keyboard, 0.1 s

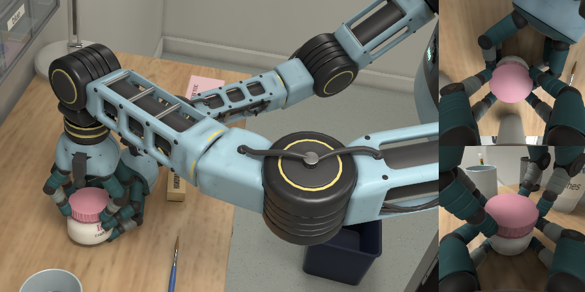R -110 662 592, -50 29 -82, -85 -1 52, 53, tips 21 -36 131, 19 33 130, -19 32 130, -19 -33 131. L -112 620 583, 1 100 -1, 99 -1 -11, 47, tips 21 30 130, 19 -33 131, -19 -28 131, -19 26 130. Camera 691, 8 64 76, 99 -13 0

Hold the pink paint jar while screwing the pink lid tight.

R> x20 thumb 1 -18 5 index -2 24 5 middle -2 22 5 ring -3 -22 6 L> w1 q3 x15
